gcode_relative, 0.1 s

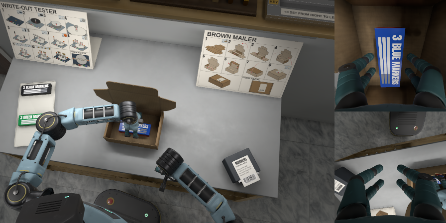R 347 -211 1016, 3 0 -100, -1 100 0, 28, tips 19 -22 131, 19 22 131, -19 22 131, -19 -22 131. L 497 21 863, 0 0 -100, 98 18 0, 68, tips 18 42 131, 19 -42 132, -19 -42 131, -19 42 131. Base. Camera 194 -275 2165, 31 13 -94, 34 -94 -2

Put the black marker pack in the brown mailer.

T1 G91 G1 X0.0 Y0.0 Z0.0 A0.0 B0.0 C0.0 S28.1
T2 G91 G1 X-2.1 Y5.6 Z21.1 A0.0 B0.0 C0.0 S68.1
